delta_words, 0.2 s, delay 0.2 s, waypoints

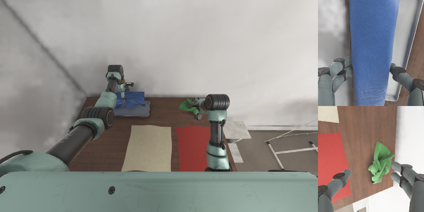R 234 567 363, -5 91 42, 0 -42 91, 80, tips 0 -49 146, 12 48 147, -12 48 147. L -249 634 534, 0 100 5, 0 5 -100, 65, tips 0 42 145, 12 -40 147, -12 -39 147. Base. Head 0 55. Camera 1558, 1 82 57, 100 -1 0

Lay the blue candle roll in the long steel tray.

R right 1 down 1 tipaway 0 open 1t500500500i500500500m500500500 L down 15 away 1 tipnear 1 close 14t500490499i500507499m500507499 B500500500 E500500
